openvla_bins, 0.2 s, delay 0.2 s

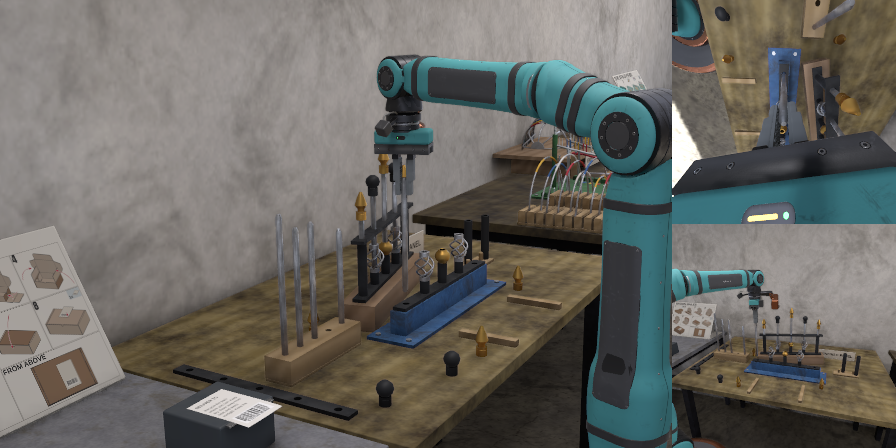R 138 -72 1739, 3 97 23, -95 -5 31, 11. Base. Camera 1410, -3 -97 -23

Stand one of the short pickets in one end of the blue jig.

128 128 128 128 128 128 1 128 128 128
